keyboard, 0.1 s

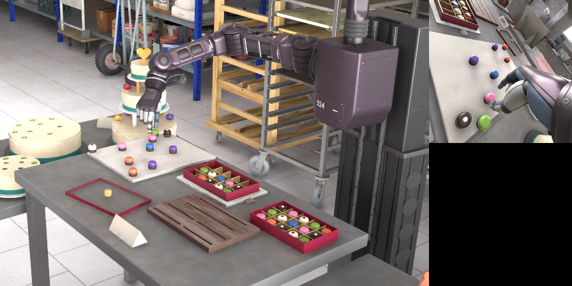R -166 771 2050, 1 100 0, -31 0 -95, 19, tips 12 17 105, 13 61 106, 6 36 62, -8 34 55, -18 33 50. Base. Camera 828, 1 37 93, 100 -3 0

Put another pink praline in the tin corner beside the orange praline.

> f3
